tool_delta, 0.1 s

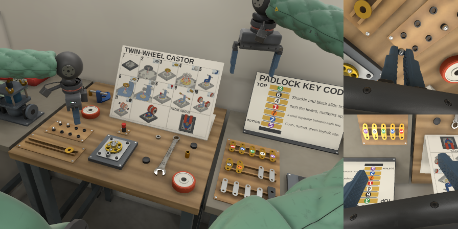R 268 343 775, 0 100 0, -100 0 8, 110. L -306 578 801, -1 100 0, -30 0 95, 11. Base. Camera 665, 3 56 83, 100 -6 0

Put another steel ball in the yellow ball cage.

R500500501500500500500 L454464501500500494498 B500500500
